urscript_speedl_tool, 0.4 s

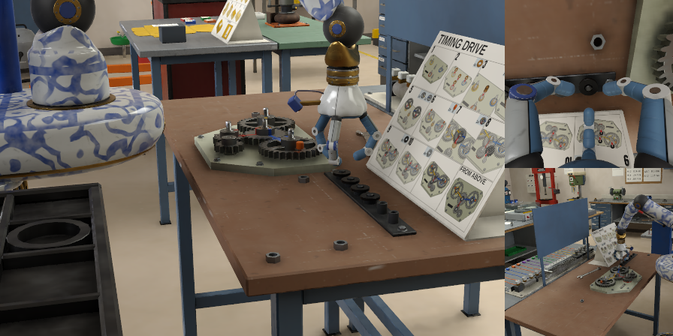R 157 412 1442, -1 100 0, 37 0 93, 45, tips 0 -31 132, 26 15 133, -26 15 132. Base. Camera 452, -1 28 96, 100 3 0

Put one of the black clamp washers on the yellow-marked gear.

speedl(in_tool([-0.004, -0.001, 0.009, 0.00, 0.00, 0.02]), a=5)
rq_move(174)
set_thumb([0.000, 0.000, 0.000])
set_index([0.000, 0.000, 0.000])
set_middle([0.000, 0.000, 0.000])
set_base([0.000, 0.000, 0.000])
